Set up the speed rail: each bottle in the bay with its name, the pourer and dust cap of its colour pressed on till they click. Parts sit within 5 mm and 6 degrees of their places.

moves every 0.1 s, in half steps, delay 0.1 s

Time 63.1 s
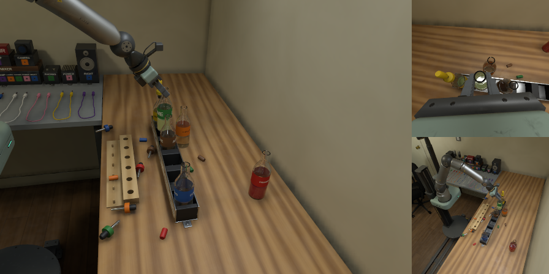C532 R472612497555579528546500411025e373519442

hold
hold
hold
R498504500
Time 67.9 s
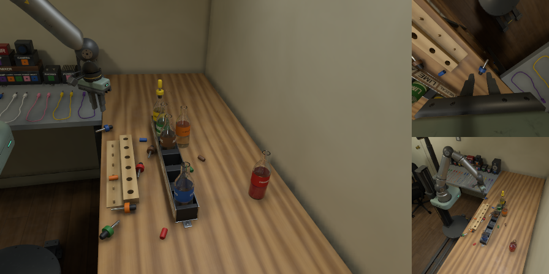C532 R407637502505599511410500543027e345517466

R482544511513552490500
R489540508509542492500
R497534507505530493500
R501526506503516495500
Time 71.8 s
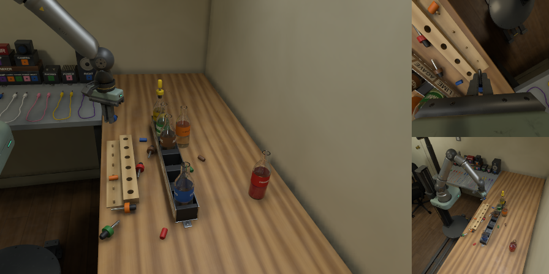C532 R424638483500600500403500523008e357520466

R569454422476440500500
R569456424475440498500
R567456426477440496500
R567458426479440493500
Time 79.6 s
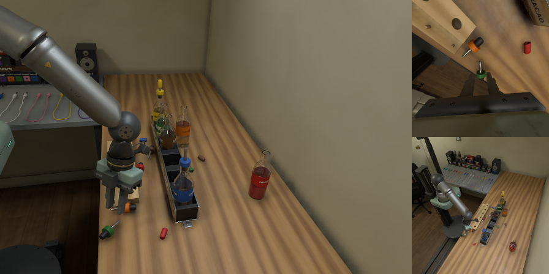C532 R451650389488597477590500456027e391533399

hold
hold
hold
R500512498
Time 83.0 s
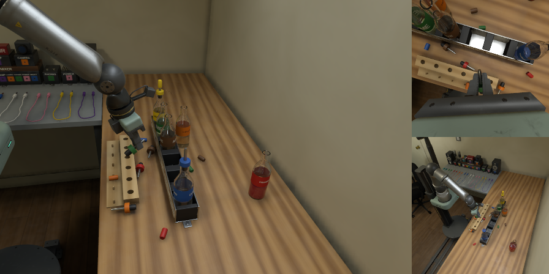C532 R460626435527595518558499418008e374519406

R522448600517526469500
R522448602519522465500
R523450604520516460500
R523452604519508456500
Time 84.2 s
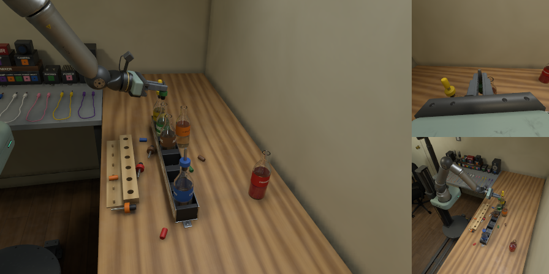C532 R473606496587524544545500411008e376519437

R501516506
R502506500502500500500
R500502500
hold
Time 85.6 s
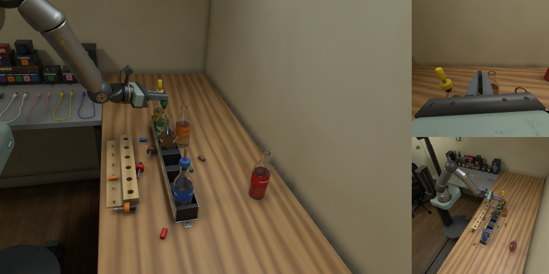C532 R473615497587520545545500411008e386527439

R500534500496500503500
R500540500
hold
hold
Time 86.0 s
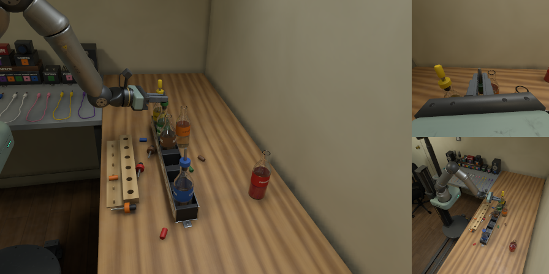C532 R473616497588516545545499411009e389529440

R500518500
R500504500
R500502500
R500500498499500504524
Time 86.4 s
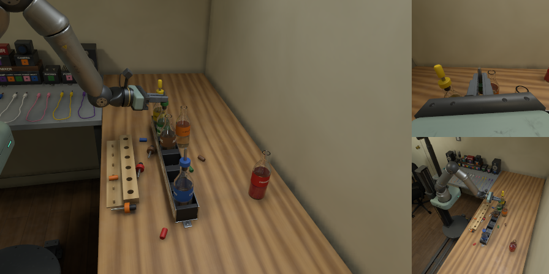C532 R473616497588518545545499411008e387528440

hold
R500500500498500502500
hold
hold
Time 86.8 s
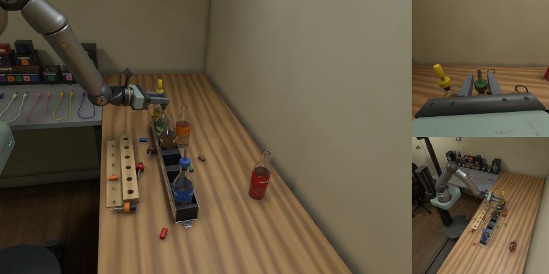C532 R473616497587520544545500411032e387527440

hold
R491498497
R485496492
R473492486503504506500
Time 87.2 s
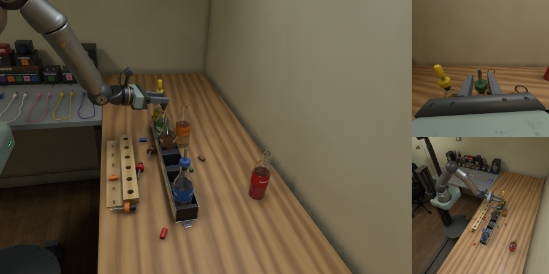C532 R472616496587520544545500411032e386527440

R466494477508506515500
R460496468512512524500
R461502462516518534500
R467508461521522541500
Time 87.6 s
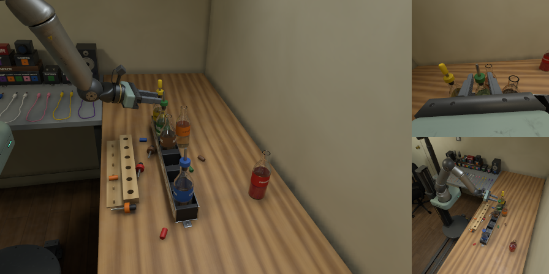C532 R465615491587527541540509409032e379521437

R479516457525526543500
R485520460525526543500
R488522461525528541500
R490522465524528537500
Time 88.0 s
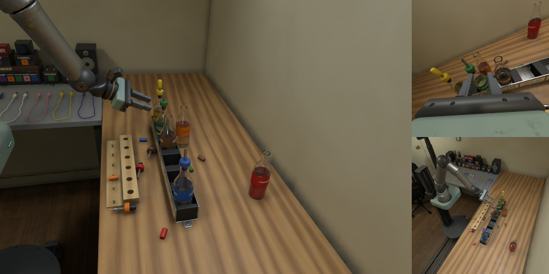C532 R460618482582548532516535407032e370516432

R493522469524526535500
R495522470523526533500
R496522472521528531495
R494522475521526529500
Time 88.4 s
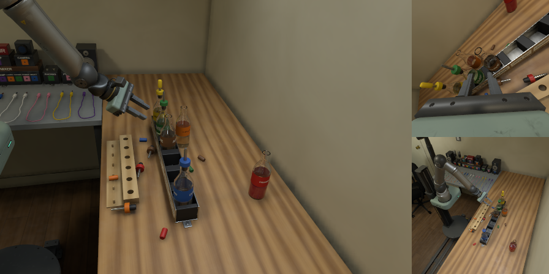C532 R458623475573564526485551416032e368514429

R494522477521526529500
R496522476519526527500
R497522482519524527500
R499522482521526527500
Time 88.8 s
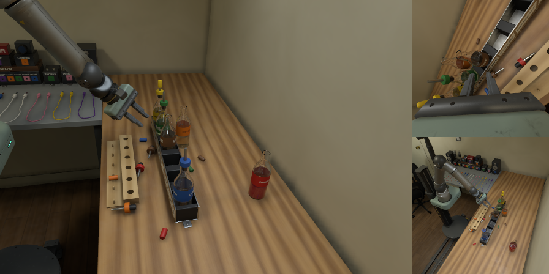C532 R457628470562575523457557430027e369515429

R499524480521526527500
R497526482521526527500
R497526484521526529500
R500526488521528529500
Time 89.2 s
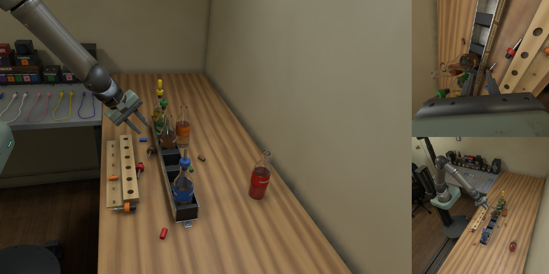C532 R457633465550583524433555450027e372516430

R500530490521528531500
R501532492522530533500
R503532493524530535500
R502534500523528533500
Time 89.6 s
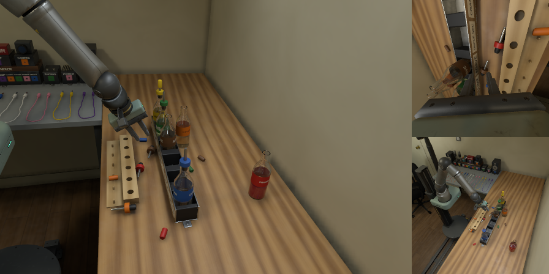C532 R457639463535589529412542476027e377520433

R505536503523528531500
R504532510518522525500
R504528510513514518500
R503520508508508509500
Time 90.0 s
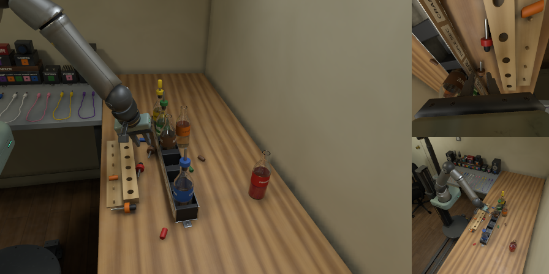C532 R457647464520590539402522500027e386526433

R503514506505504503500
hold
hold
R500500500
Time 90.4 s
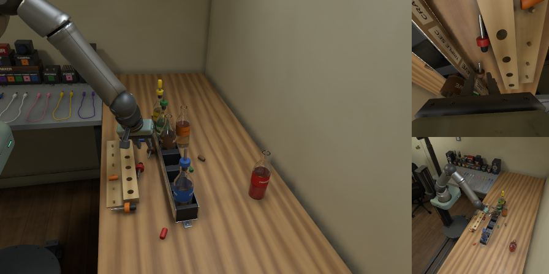C532 R458650465518589542402517505027e390529433

hold
hold
R503512506
R506524513
R507536519
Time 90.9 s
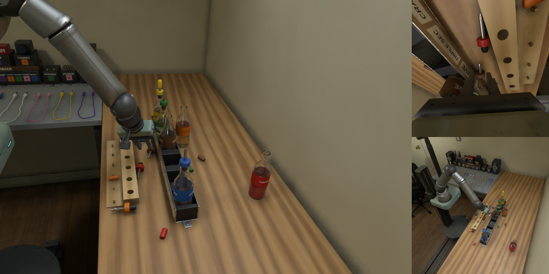C532 R458652466518589541402517505027e391529433

R507544521
R509542519
R509536517
R506526511
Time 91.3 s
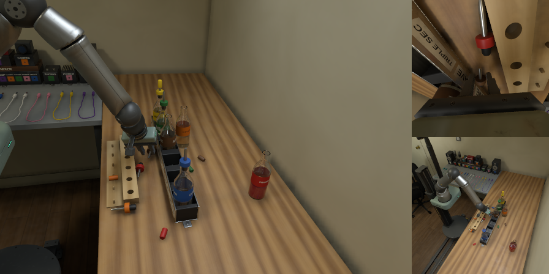C532 R460661470518589541402517505027e396535434

R503514508
R500504502
hold
hold
R500500500500500500473
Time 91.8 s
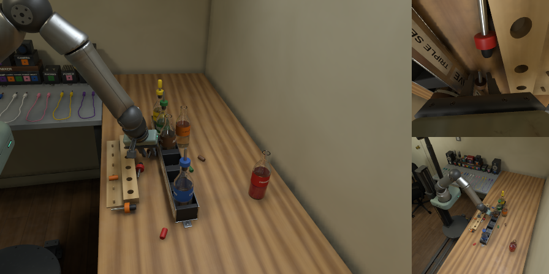C532 R461664472518589541402517505027e399538434

hold
hold
hold
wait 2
R500496498
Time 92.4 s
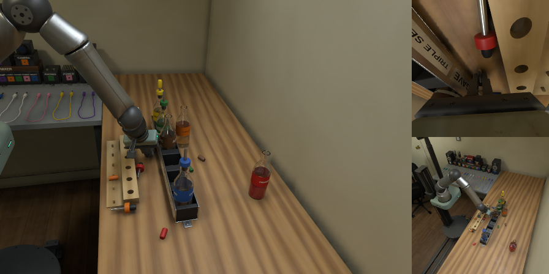C532 R461664472518589541402517505008e399538434

R499488494
R496476490496496501500
R494466487492490501500
R496456486486480502500
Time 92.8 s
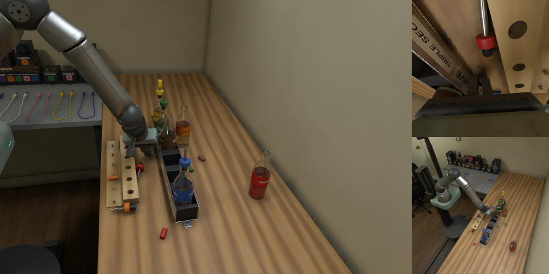C532 R460661470517590541402517503008e397536435

R498450486480470503500
R500448490474460500500
R505448493469454499500
R510450498469452495500
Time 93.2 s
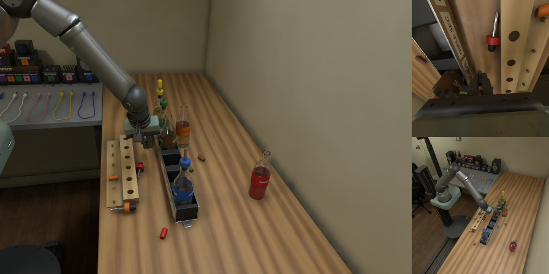C532 R460650468509595530403516479008e391531442

R510452500468450493500
R510452500468450489500
R514450502469450485500
R515450504473448482500
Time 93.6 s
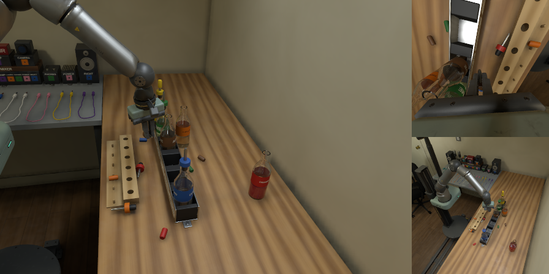C532 R462639467507599509419511442008e385529450

R515452504474448480500
R515452504478448477500
R517452505480448475500
R517450505483448472500
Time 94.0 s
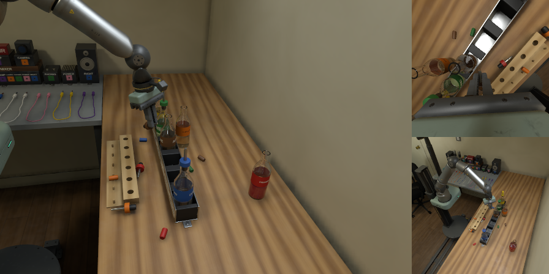C532 R465628468522597495451507413008e377524453

R517450507485448472500
R518452509489448469500
R520452511493450467500
R520450509496454462500
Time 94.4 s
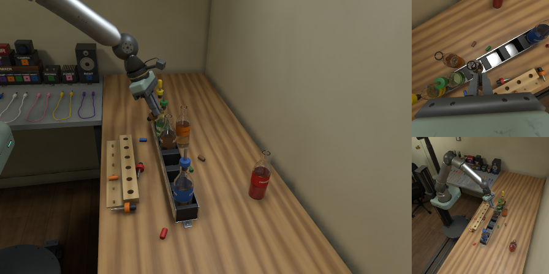C532 R469617470544590498490503401008e369518449

R520452511499460458500
R524456512504470451500
R525462514510478446500
R520478513514482447500
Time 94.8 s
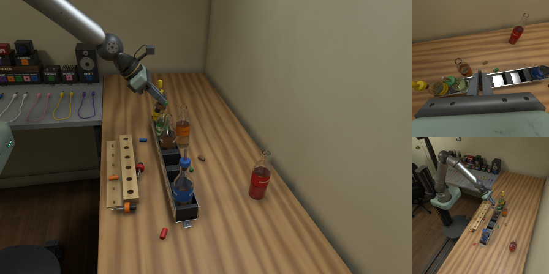C532 R474607472569571515521500402008e362514444

R518494509513488453500e517514532
R515510506511492466500e529520528
R509520503508496476500
R502522502504498487500
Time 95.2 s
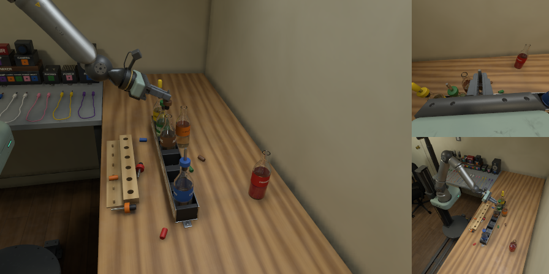C532 R478605474586542528531500405008e364516451

R502514500
R500508500
hold
R500500500
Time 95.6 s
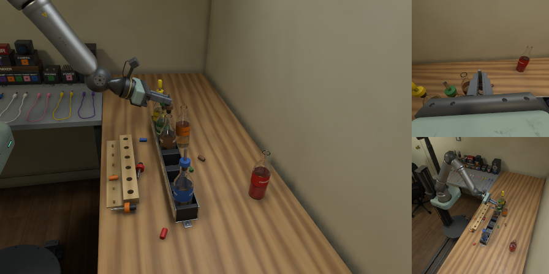C532 R478608475588536529532499405008e367519454

hold
hold
hold
R500504500
R500510500
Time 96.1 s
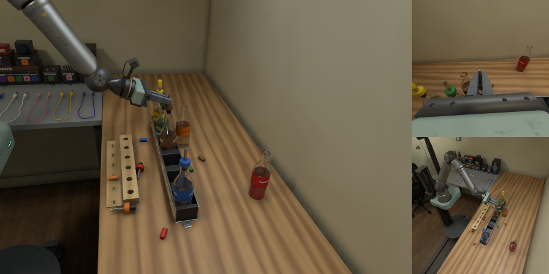C532 R478608475588537529532500405008e367519454

R500520500502498500500
R500526498
R502530498
R500532500
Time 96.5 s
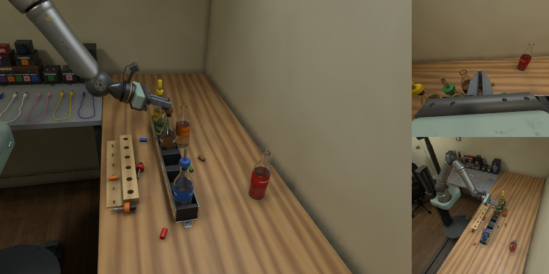C532 R478612474588536531533500405008e370521455

R500530500
R498532500
R500538500
R500542500
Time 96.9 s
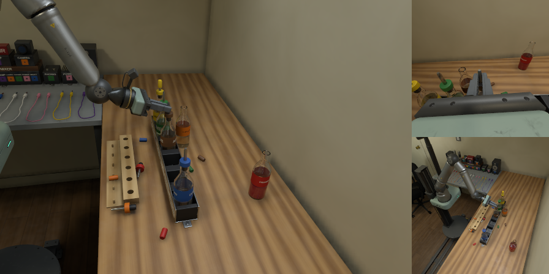C532 R478616474589533531533500406008e373523458

hold
R500536500
hold
hold
R500520500
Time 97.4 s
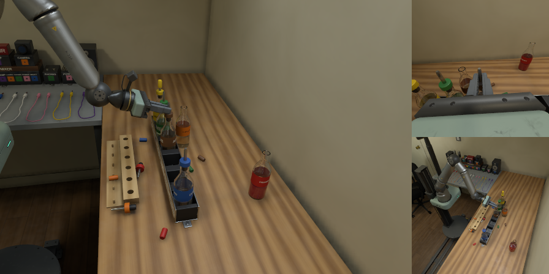C532 R478616474590531531533500406008e374525458

R500506500
R500502500
R500502500497502507524
hold
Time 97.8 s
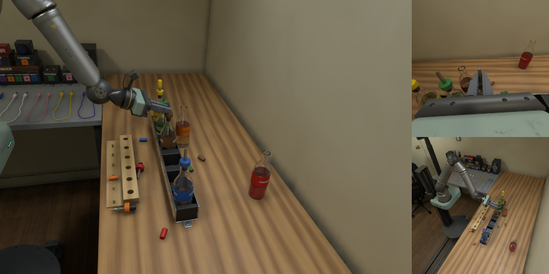C532 R479616474589535531533500405008e373523457

hold
hold
hold
hold
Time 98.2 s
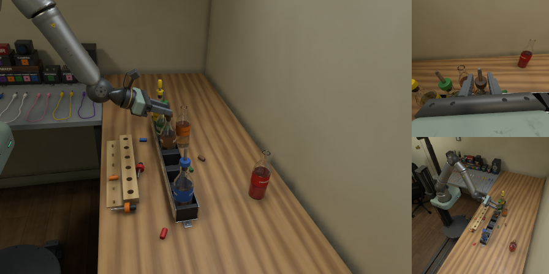C532 R478617474588537530532500405032e372523457

R494496499
R487492494
R480488487499502506500
R476488479496504515500
R485488470494510525500
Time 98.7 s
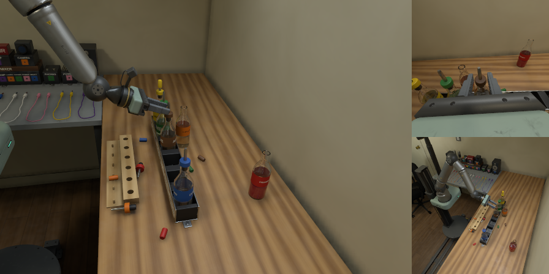C532 R476615473588538529531500405032e369521455

R500492464491514534500
R516498463490516540500
R529504465491518544500
R539510465491522544500
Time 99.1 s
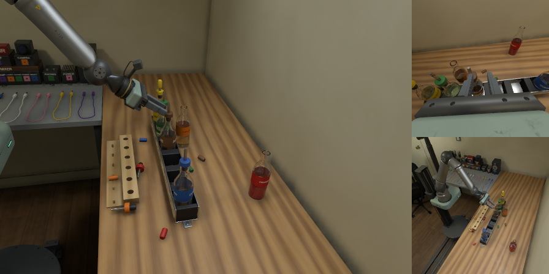C532 R475613466578560518522501403032e365516447

R545514462493530546500
R547522466497536545500
R548528468503542542500
R544532473504546540491
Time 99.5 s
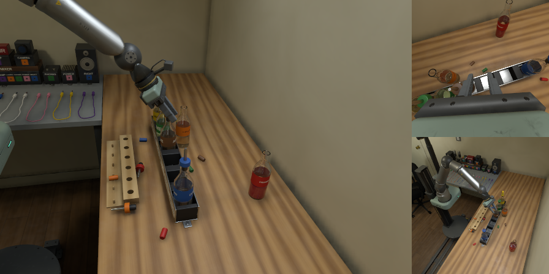C532 R485616458555583500500500400032e377521440

R545536475508550537500
R543542477510550535500
R537548480513550532500
R532554487517550532500
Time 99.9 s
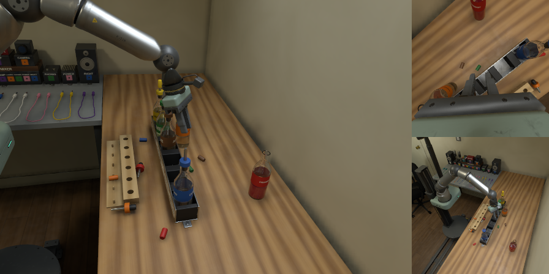C532 R495624452527596490463501407023e396537443

R527558492521548531500
R520562497523546529500
R512562502524544524500
R507560505521538519500
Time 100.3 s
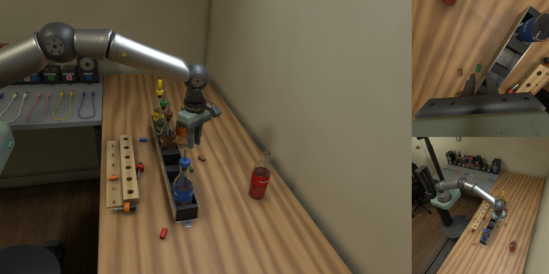C532 R501637450500600500431500427023e413560439

R501552504516528514500
R499538506511518508500
R501524504507508503500
R500514502
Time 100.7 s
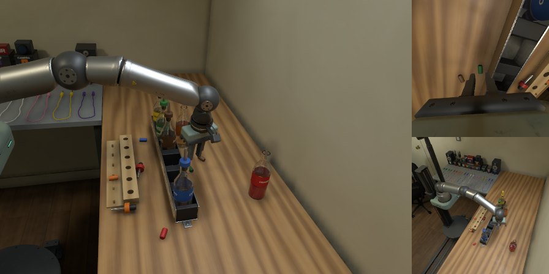C532 R502648451490599514417500445023e419574435

hold
hold
hold
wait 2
R498512502
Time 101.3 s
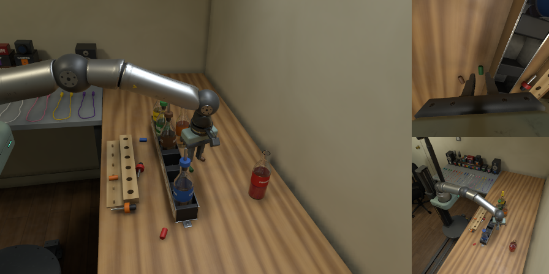C532 R502650452490598515416500445023e419575435

R496526503500502500500
R495542505
R493550507
R495548509
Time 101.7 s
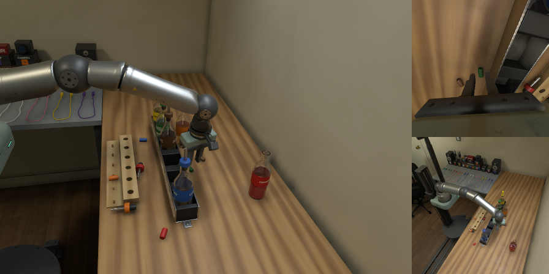C532 R501655452490598515416500446023e419576435

R495540507
R499526504500500498500
R498516502
hold
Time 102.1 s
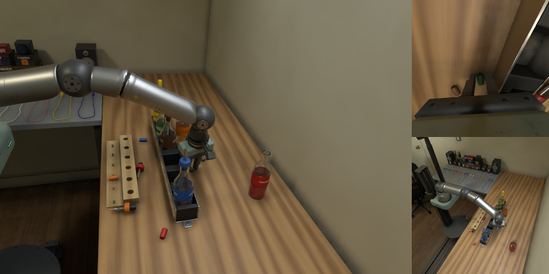C532 R500664454491598515416500446023e420578436

hold
hold
R500500500500500500477
hold
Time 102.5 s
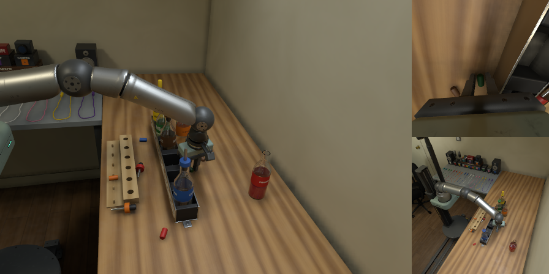C532 R500665454491599515416500446023e420578436

hold
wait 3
R500494500
R502486498
R503472493499498496500
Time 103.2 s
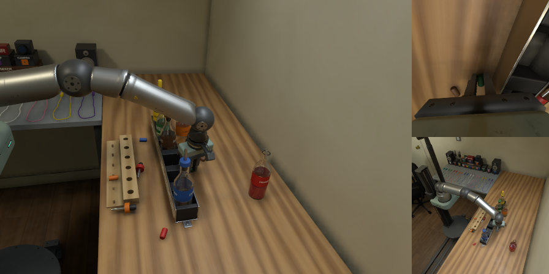C532 R500665454491599515416500446015e420578436

R504454487498496490500
R503432481497492480500
R500416478496486472500
R493406481494480462500
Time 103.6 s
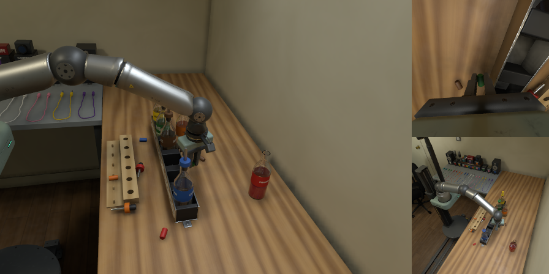C532 R501655451499599513418507443015e416567435

R490404487493476457500
R484408501491472455500
R480416511489472457500
R477422522487472458500
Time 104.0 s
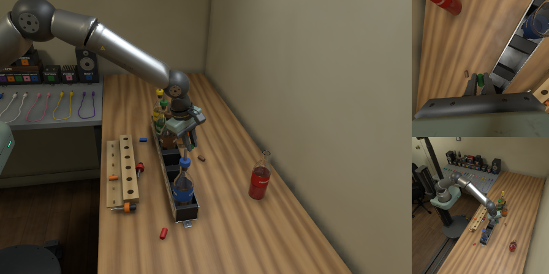C532 R499634449528595511435527429015e401540434

R476430528487472459500
R475436536488472461500
R474440541488474461500
R473444545488474461500
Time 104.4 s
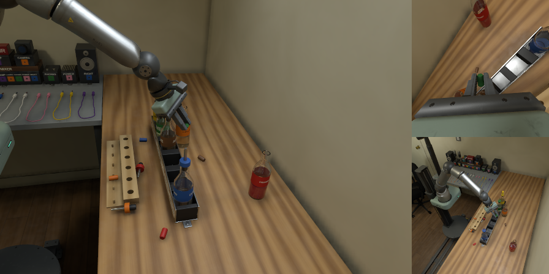C532 R493618455554583512463536414015e384524435

R473448549488472461500
R474452553487472459500
R473454557485472460500
R470456564485472460500
